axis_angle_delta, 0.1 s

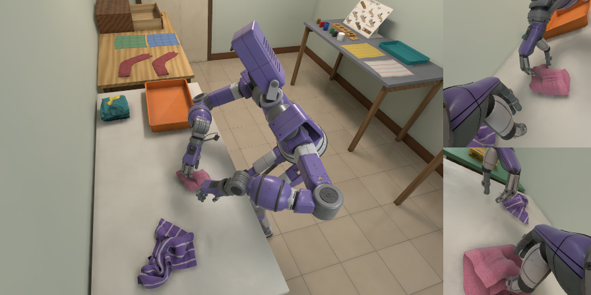R 473 73 67, 2 2 -100, 64 77 3, 47, tips 15 16 124, 21 78 125, 4 79 125, -12 77 122. L 442 254 102, 5 -6 -100, -77 64 -8, 25, tips 14 -27 125, 21 -67 125, 4 -67 125, -13 -68 122. Base. Camera 619 855 1034, -23 -66 -71, -96 28 5

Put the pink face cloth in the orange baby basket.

right position: -0.1 -0.1 0.8; rotation: 0.71 -0.71 0.00 2.0; gripper: 6.8; thumb: 0.0 -1.0 0.0; index: 0.0 1.0 0.0; middle: 0.0 0.9 0.0; ring: 0.0 1.1 0.0
left position: 0.0 0.0 0.0; gripper: 2.6; thumb: 0.0 0.0 0.0; index: 0.0 0.0 0.0; middle: 0.0 0.0 0.0; ring: 0.0 -0.1 0.0
base: 0.0 0.0 0.0
